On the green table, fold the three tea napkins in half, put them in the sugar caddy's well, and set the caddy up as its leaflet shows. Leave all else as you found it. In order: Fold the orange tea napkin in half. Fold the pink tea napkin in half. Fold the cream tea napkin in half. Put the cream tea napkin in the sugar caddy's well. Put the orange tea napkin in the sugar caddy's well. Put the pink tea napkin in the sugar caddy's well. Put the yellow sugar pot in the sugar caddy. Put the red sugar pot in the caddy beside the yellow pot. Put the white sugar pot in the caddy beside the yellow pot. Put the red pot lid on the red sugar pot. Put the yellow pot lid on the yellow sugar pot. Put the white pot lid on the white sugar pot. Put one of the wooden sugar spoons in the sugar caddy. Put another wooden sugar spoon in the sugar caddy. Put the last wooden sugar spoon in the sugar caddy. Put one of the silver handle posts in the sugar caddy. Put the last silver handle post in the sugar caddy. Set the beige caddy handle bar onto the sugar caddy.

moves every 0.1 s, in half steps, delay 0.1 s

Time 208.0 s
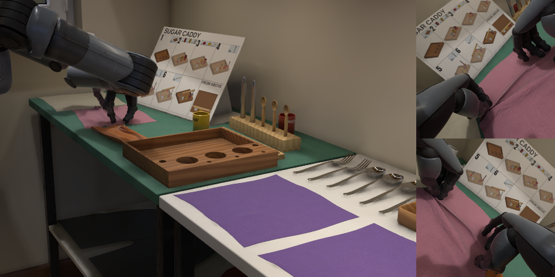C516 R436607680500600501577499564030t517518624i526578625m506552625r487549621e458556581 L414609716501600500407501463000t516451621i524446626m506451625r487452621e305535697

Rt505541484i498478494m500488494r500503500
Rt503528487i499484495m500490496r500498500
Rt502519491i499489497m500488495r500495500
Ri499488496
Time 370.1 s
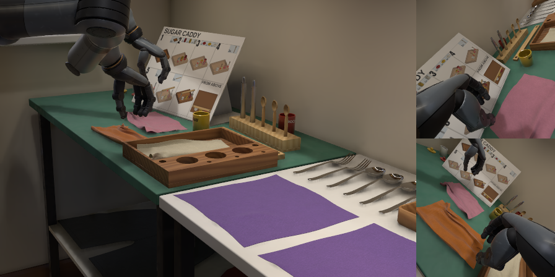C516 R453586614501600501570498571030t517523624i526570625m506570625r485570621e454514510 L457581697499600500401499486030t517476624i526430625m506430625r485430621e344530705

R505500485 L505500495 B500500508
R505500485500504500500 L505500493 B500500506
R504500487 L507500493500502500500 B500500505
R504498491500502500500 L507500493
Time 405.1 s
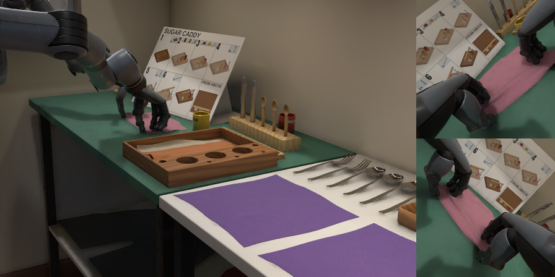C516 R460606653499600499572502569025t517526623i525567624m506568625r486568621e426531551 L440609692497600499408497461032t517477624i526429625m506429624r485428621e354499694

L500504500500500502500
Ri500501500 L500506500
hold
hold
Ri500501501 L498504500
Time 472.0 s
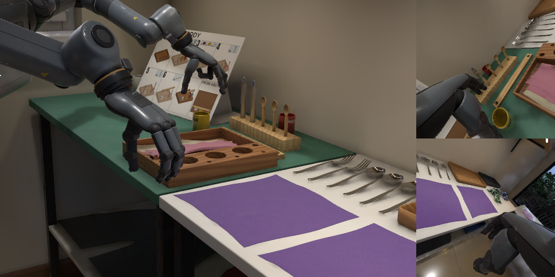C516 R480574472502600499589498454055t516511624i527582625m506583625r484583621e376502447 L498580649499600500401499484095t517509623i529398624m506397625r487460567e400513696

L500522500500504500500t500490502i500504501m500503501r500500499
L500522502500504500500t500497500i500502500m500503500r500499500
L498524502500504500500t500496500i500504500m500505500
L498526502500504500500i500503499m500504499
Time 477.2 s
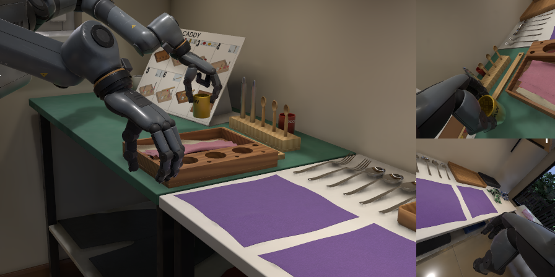C516 R480574472502600499589498454055t516511624i527582625m506583625r484583621e376502447 L498584645500600500401500490042t517483624i526425625m506426625r487458556e401516696

L509498416500502500500
L510498412500502500500
L508498412500502500500
L508500412500502500500
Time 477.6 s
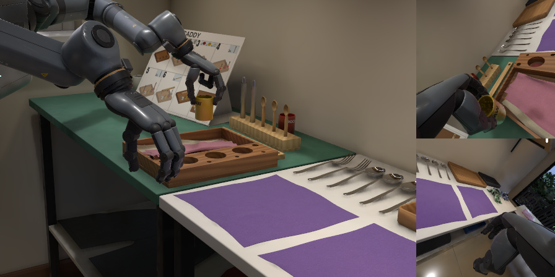C516 R480574473502600499589498454055t516511624i527582625m506583625r484583621e376503447 L500583627499600500400499492042t517483624i526425625m506426625r487458556e413524692

L510500412
L510500412500502500500e559528456
L510500414
L508498414500502498500
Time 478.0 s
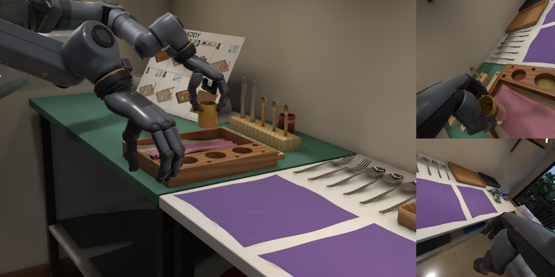C516 R480574472502600499589498454055t516511624i527582625m506583625r484583621e376502447 L502583608499600500400499493042t517483624i526425625m506426625r487458556e427532683

L508500414
L510498414498504500500
L510500412e546514435
L510504414e546508429
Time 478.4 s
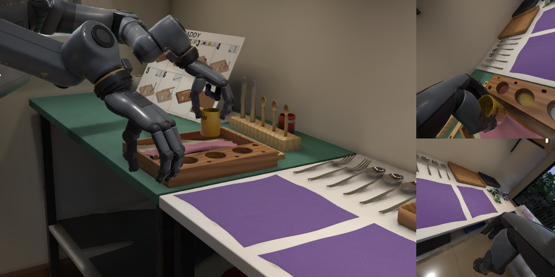C516 R480574472502600499589498454055t516511624i527582625m506583625r484583621e376502447 L504583589499600500400499495042t517483624i526425625m506426625r487458556e439538670

L509510420
L506516434
L504520458
L501518484
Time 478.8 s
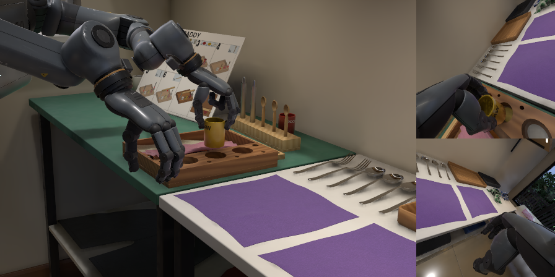C516 R480574472502600499589498454055t516511624i527582625m506583625r484583621e376502447 L506585572499600500400499495042t517483624i526425625m506426625r487458556e447540656

L500510498
L500504502
hold
hold
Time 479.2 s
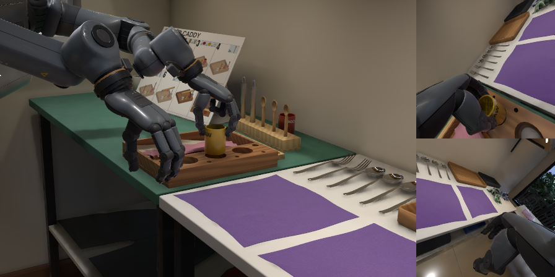C516 R480574473502600499589498454055t516511624i527582625m506583625r484583621e376502447 L506588570499600500400499495042t517483624i526425625m506426625r487458556e447542654

hold
L500500500
L502502502
L502506502
L501508504
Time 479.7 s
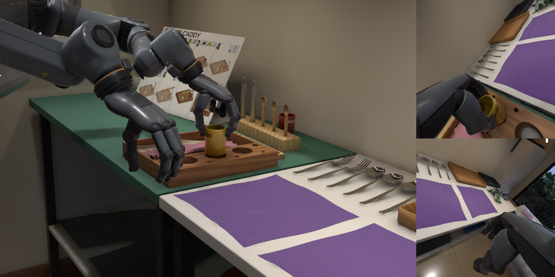C516 R480574472502600499589498454055t516511624i527582625m506583625r484583621e376502447 L506588570499600500400499495042t517483624i526425625m506426625r487458556e447542654

L502510502
L500510502
L500510500
L500510500
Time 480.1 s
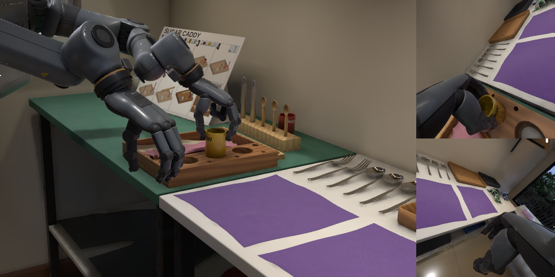C516 R480574472502600499589498454055t516511624i527582625m506583625r484583621e376502447 L506590570499600500400499495042t517483624i526425625m506426625r487458556e447543654

L500510500
L500512500
L500512500
L500512500
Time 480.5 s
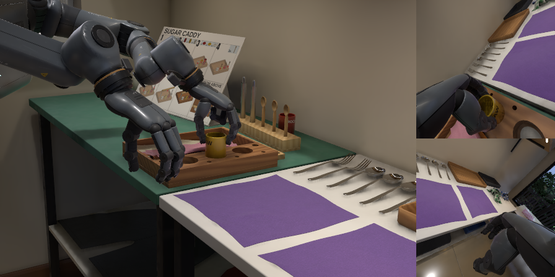C516 R480574472502600499589498454055t516511624i527582625m506583625r484583621e376502447 L506593570499600500400499495042t517483624i526425625m506426625r487458556e446544654

L500510500
L498510500
L498510500
L500512500
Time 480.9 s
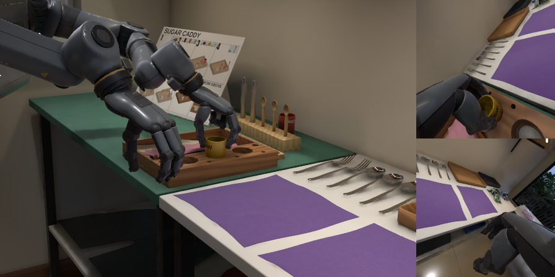C516 R480574472502600499589498454055t516511624i527582625m506583625r484583621e376502447 L506595570499600500400499495042t517483624i526425625m506426625r487458556e446545654

L500510500t501478496r500499500
L500510500
L500510500e502496498
L500500500e500500500
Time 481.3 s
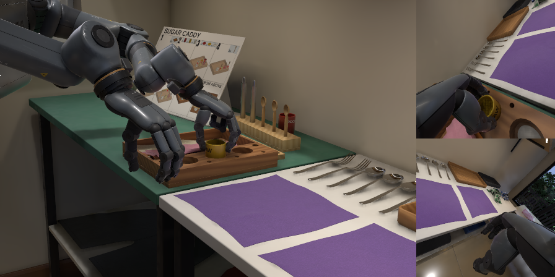C516 R480574472502600499589498454055t516511624i527582625m506583625r484583621e376502447 L506597570500600499400500495042t516483624i526425625m506426625r486457556e446546654

hold
L500500500
hold
hold
hold
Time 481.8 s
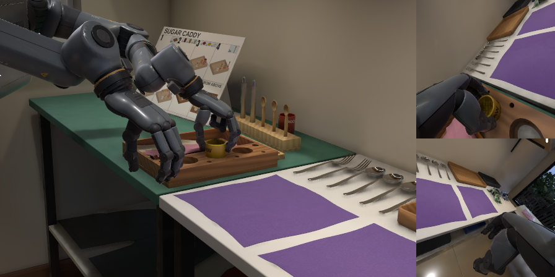C516 R480574472502600499589498454055t516511624i527582625m506583625r484583621e376502447 L506597570499600500400499495042t516483624i526425625m506426625r486457556e446546654

hold
hold
hold
hold
hold
hold
Lt503478495
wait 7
Lt503481496i499510498m500509497
Lt501492499i500504499m500504499
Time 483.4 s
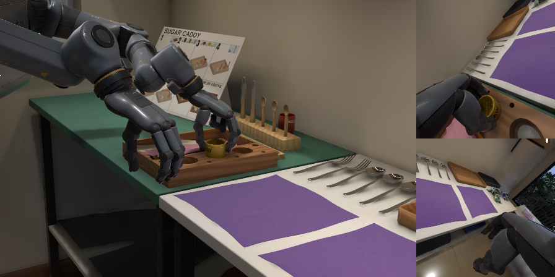C516 R480574472502600499589498454055t516511624i527582625m506583625r484583621e376502447 L506597570499600500400499495042t516483623i526425625m506426625r486457556e446546654

Lt500501500i500499500m500499500
hold
L500498502
Lt499500500i500499500m500499500
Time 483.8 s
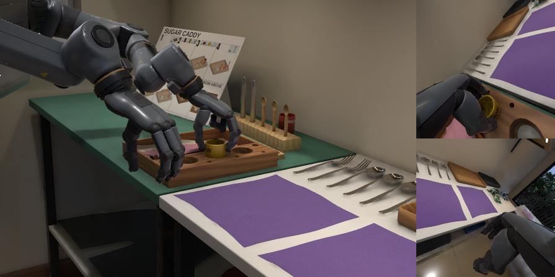C516 R480574472502600499589498454055t516511624i527582625m506583625r484583621e376502447 L506597570499600500400499495045t517486623i526424625m506425625r486457556e446546654

Lt500503500i500496500m500496500
Lt500504500i500496500m500495500
Lt500503500m500497500
Lt501500500i500499500r500501504
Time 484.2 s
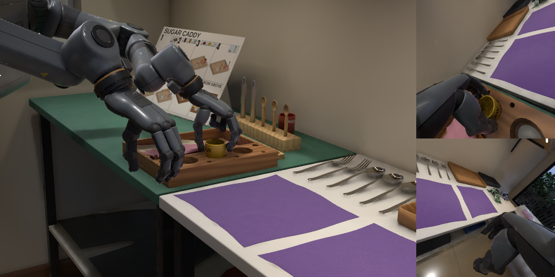C516 R480574472502600499589498454055t516511624i527582625m506583625r484583621e376502447 L506597570499600500400499495052t516489623i527420625m506420625r486457556e446546654

Lt501500500i500498500m500498500r500503506
Li500498500m500497500r500503507
Lt500501500r500501505
Lr500500504
